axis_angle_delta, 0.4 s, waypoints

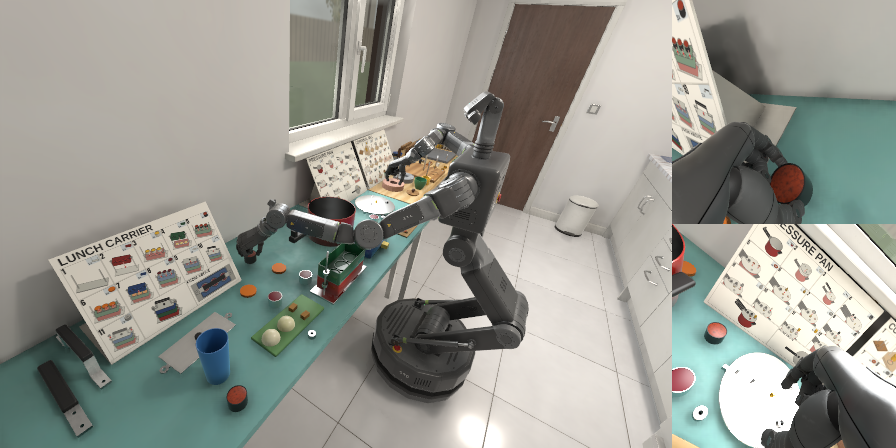R 380 -116 193, 1 1 -100, 100 0 1, 32, tips 15 14 125, 15 79 125, 6 44 74, -10 40 66, -21 40 59. L 606 625 59, 15 -14 -98, -69 -72 0, 24, tips 15 -19 124, 15 -74 126, 6 -44 68, -10 -40 61, -21 -40 55. Base. Camera -122 1246 764, 44 -74 -51, -83 -55 9

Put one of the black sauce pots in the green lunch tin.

right position: 0.0 0.0 0.0; rotation: 0.10 -0.99 -0.07 0.1; gripper: 3.2; thumb: 0.0 0.0 0.0; index: 0.0 -0.1 0.0; middle: 0.0 0.0 -0.1; ring: 0.0 0.0 0.0; little: 0.0 0.0 0.0
left position: -1.0 -0.2 8.0; rotation: -0.02 -0.01 -1.00 10.5; gripper: 1.0; thumb: 0.1 -1.4 -0.3; index: 0.2 1.5 -0.3; middle: 0.0 0.0 -0.4; ring: 0.0 -0.1 -0.4; little: 0.0 0.0 -0.3
base: 0.0 -0.1 0.0
